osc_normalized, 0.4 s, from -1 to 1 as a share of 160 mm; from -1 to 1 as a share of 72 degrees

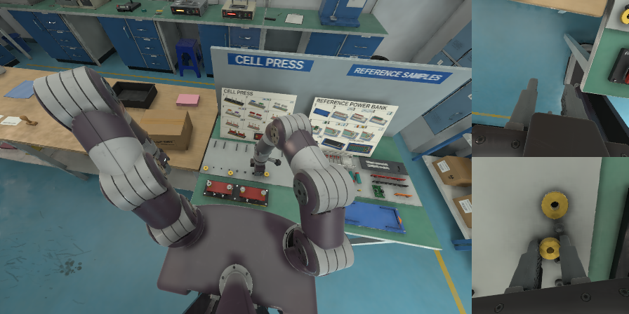R 421 -40 845, 0 0 -100, -99 -14 0, 26. L 281 393 992, 0 0 -100, -3 -100 0, 35. Base. Camera 10 13 1639, 52 9 -85, 16 -99 0

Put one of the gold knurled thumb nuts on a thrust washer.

[0.000, 0.001, 0.017, -0.001, 0.000, 0.000, 0.61, 0.000, 0.000, 0.000, 0.000, 0.000, 0.000, 0.26, 0.000, 0.000, 0.000]
